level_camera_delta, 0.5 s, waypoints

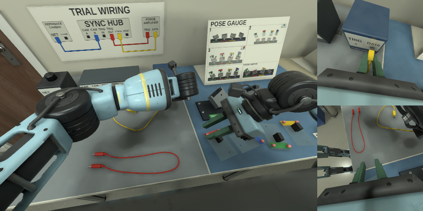R 156 349 187, -61 79 -2, -5 -1 100, 28. L 63 409 438, -10 72 69, 99 0 15, 15. Base. Head -8 50. Camera 461, 0 77 64, 100 0 0

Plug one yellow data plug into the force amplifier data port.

R500500500500500501500 L498501508500500500485 B500499500 E497499
